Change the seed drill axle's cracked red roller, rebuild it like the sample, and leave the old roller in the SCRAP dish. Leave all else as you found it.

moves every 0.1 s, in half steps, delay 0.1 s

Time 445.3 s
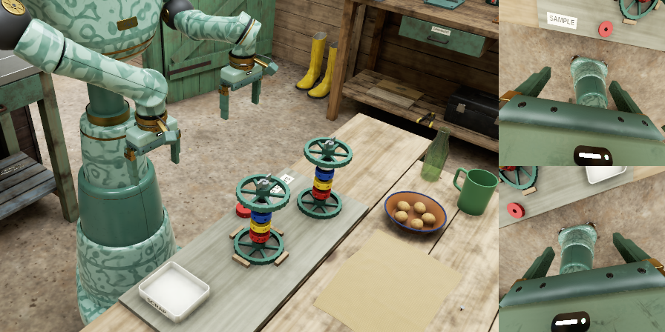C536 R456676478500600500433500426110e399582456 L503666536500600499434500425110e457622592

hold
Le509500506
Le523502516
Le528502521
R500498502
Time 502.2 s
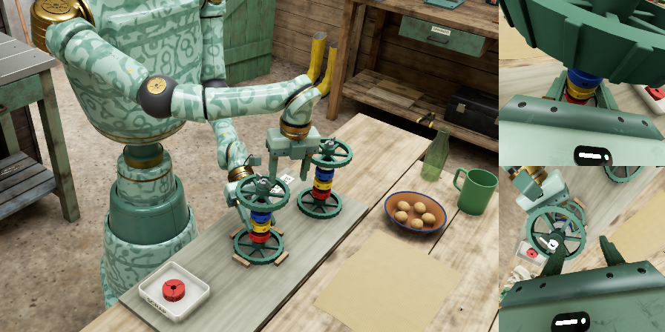C536 R532676472500600500598500522064e459627474 L519711471537537415408500461051e483681588

R453500509
R456502529
R464506522
R468510507
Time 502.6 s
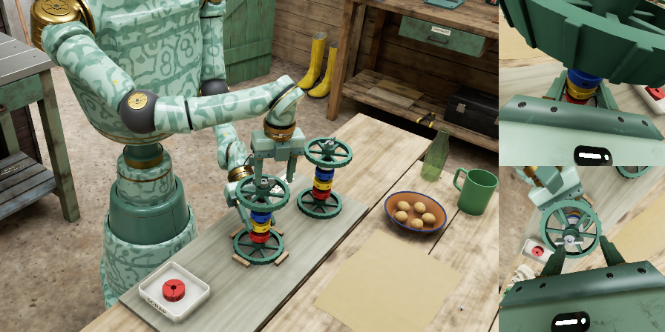C536 R524676474500600499598500522064e452631468 L519711471537537415408500461051e483681588

R480508499
hold
hold
R500498500500500500466
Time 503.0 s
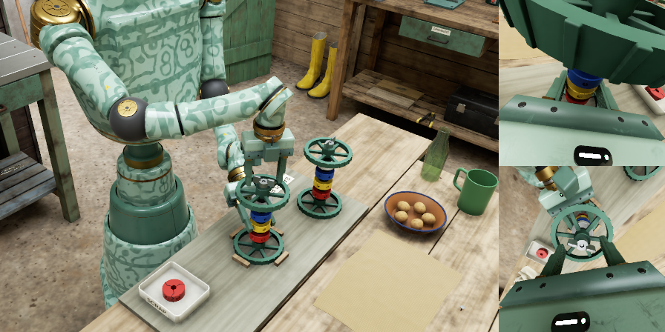C536 R519677474500600500598500522064e448633465 L519711471537537415408500461051e483681588

hold
hold
R500498502
R500498502500506500500
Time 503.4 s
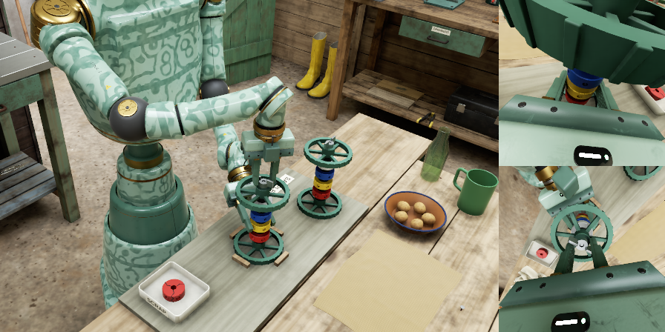C536 R519677474500600500598500522030e448633465 L519711471537537415408500461051e483681588

R500498502500534500500
R500498500500566500500
R500500500498580500500
R500500502498580500500
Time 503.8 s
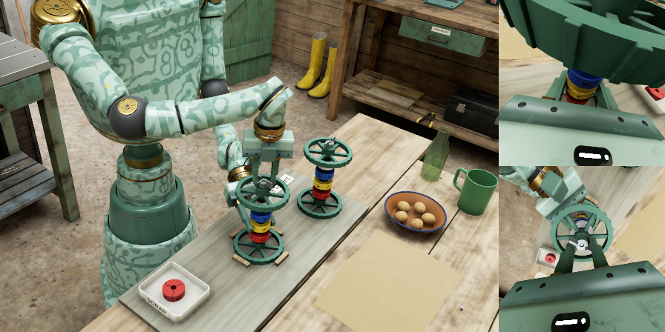C536 R519677474500600500600500496030e448632464 L519711471537537415408500461051e483681588

R500498502500572498500
R500498502500562498500
R500498500500550500500
R500498500500540500500
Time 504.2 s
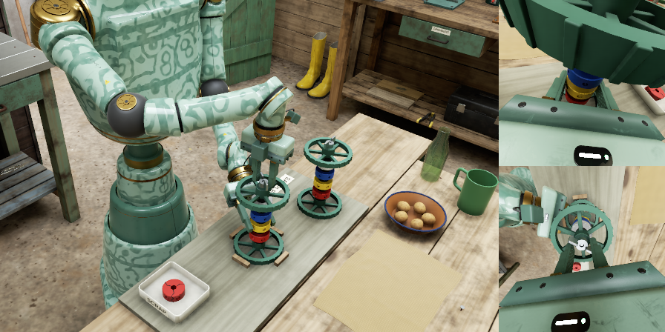C536 R519677474500600500583500444030e448630463 L519711471537537415408500461051e483681588

R500498500498532500500
R500498500498526500500
R500498500500522500500
R500498500500522500500
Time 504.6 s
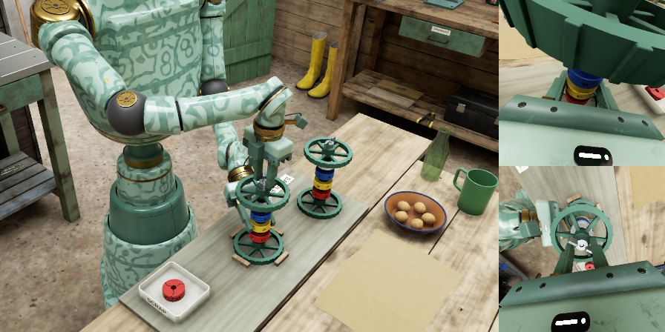C536 R519677474500600500566500425031e448628462 L519711471537537415408500461051e483681588

R500498500500518500500
R500498502500512500500
R500498500500510500500
R500500500500498500500 L500496500
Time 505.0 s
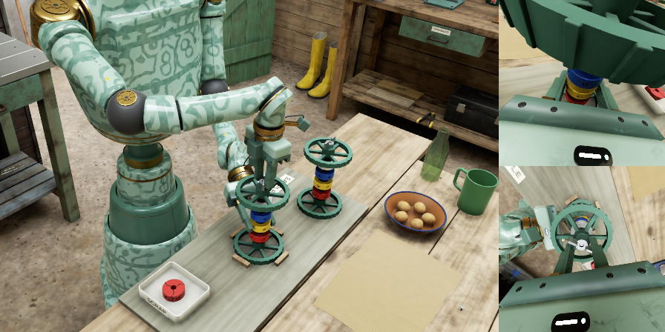C536 R519677474500600500557500418032e448628462 L519711471537537415408500461051e483681588

hold
hold
hold
hold
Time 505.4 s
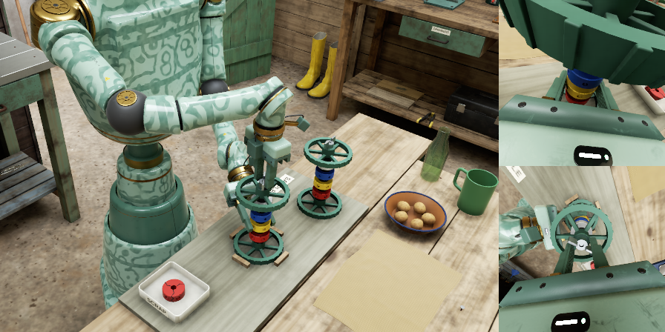C536 R519677474500600500559500419031e448628462 L519711471537537415408500461051e483681588

R500496500500488500513 L500500500500500500519
R500492500500478500500
R500482502500484500500
R498472501500494500526 L500500502
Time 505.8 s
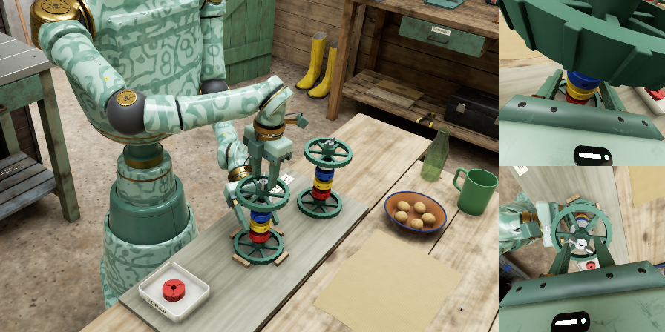C536 R519676474500600500566500425044e448628462 L519711471537537415408500461070e483681588

R492458500
R479450501 L497500503
R451460501 L495496511
R423478504 L490488524
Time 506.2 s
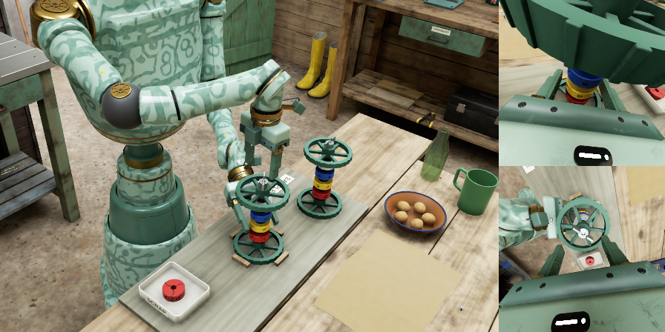C536 R514666474500600500567500426070e444622457 L519711472537537415408500461070e482681589

R411486504 L479478544
R415488505 L473472563
R435492505 L471468571
R460496505 L474468568
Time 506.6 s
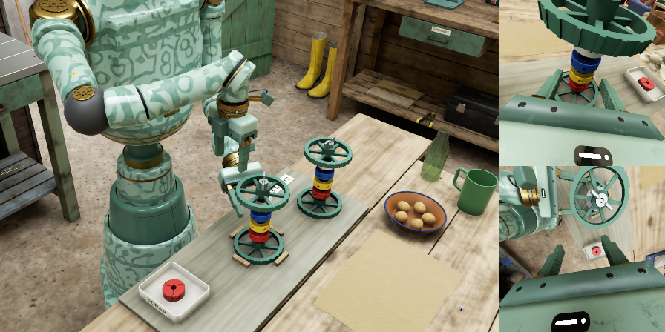C536 R498664475501600499568499426070e433620449 L514706482537538415408500461070e480684598

R481498502 L480478551
L488486532
L494494515
hold
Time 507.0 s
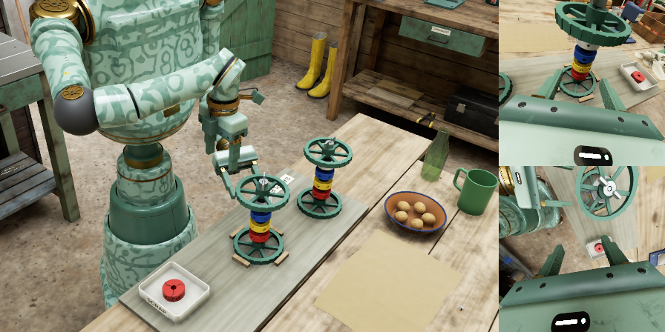C536 R494663475500600500567500426070e428619447 L510702492537538415408500461070e476685610

hold
hold
L500498500
hold
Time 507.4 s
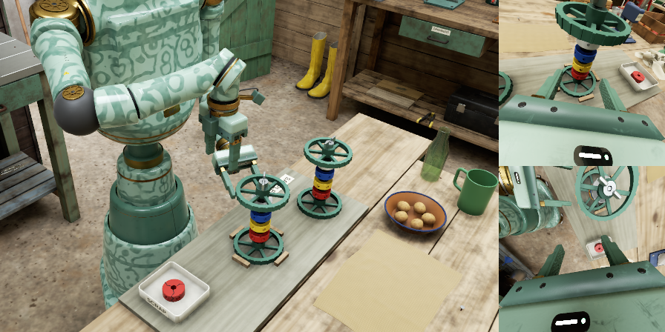C536 R494663475500600500567500426070e428619447 L510702492537537415408500461070e476685610

hold
hold
hold
hold
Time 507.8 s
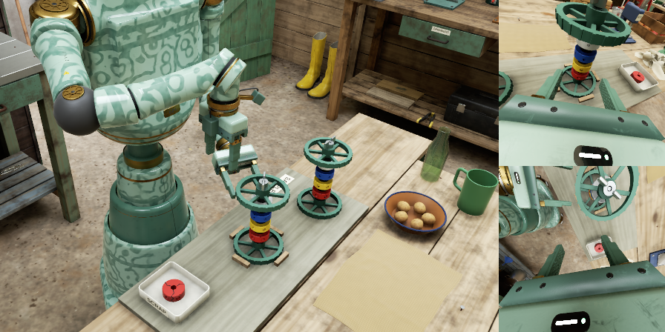C536 R494663475500600500567500426070e428619447 L510702492537537415408500460070e476685610

done
